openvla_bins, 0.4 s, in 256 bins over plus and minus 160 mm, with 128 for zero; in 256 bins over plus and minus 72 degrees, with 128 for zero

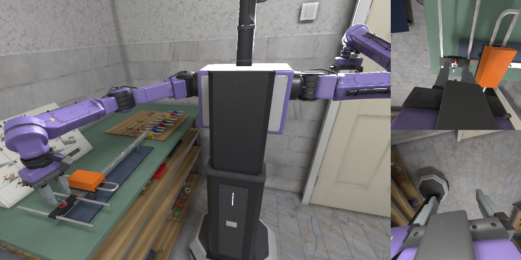R 697 -217 895, 5 89 45, 96 8 -28, 94. L -411 196 561, 5 89 46, 37 -44 82, 32. Base. Camera 1315, -5 -89 -45

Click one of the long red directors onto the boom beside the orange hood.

128 128 128 128 128 128 255 134 72 192 128 128 128 87 128 128 128
